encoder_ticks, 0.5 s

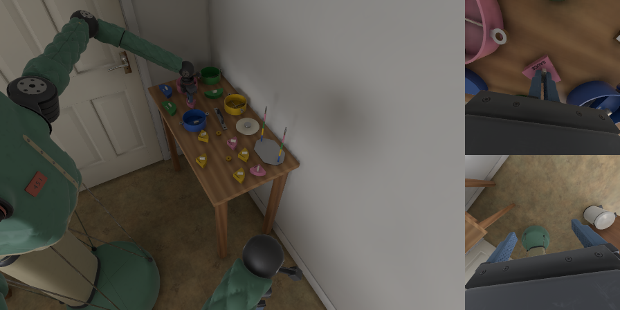R joints 81 55 -75 106 -93 98 -130, 760 -307 326, 0 0 -100, 0 -100 0, 110. L joints 70 92 -100 95 88 -60 35, 523 801 39, 0 0 -100, 53 -85 0, 7. Torso joints 824. Base. Camera 672 -508 1129, 5 63 -78, 100 -6 2
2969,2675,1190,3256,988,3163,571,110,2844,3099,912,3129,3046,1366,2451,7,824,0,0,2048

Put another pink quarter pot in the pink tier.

2971,2676,1189,3257,989,3164,571,110,2922,3137,895,3138,3058,1312,2331,0,822,0,0,2048
